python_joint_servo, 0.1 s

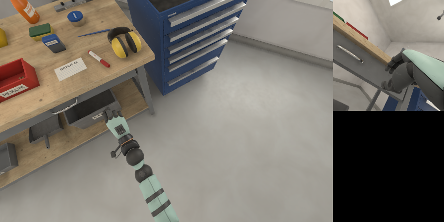R joints -21 -5 97 1 10 0, 523 212 585, 85 31 -43, 41 15 90, 30, tips 15 25 124, 22 69 125, 5 70 125, -11 40 66, -27 38 60. Torso joints 143. Base. Head -11 69. Camera 255 -11 1193, 35 -7 -93, -20 -98 0
arm.servo_j([-0.370, -0.090, 1.690, 0.020, 0.166, 0.000])
arm.gripper.move(0.030)
arm.move_thumb(0.015, 0.025, 0.124)
arm.move_index(0.022, 0.069, 0.125)
arm.move_middle(0.005, 0.070, 0.125)
arm.move_ring(-0.011, 0.040, 0.066)
arm.move_little(-0.027, 0.038, 0.060)
torso.move(0.143)
base.move(0.000, 0.000, 0.000)
head.move(-0.200, 1.201)

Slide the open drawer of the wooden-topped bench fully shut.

finish()
